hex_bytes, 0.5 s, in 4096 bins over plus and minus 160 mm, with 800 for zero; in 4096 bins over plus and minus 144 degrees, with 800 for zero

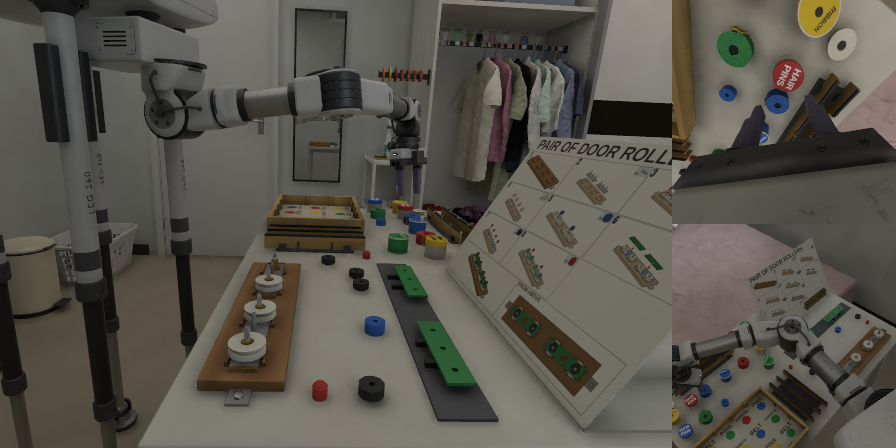R 222 184 1138, 9 99 -10, 77 -1 63, 56. Base. Camera 274, 1 25 97, 100 -4 0

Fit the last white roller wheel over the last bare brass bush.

9D6C6493A7F97F07AE7C8800800800
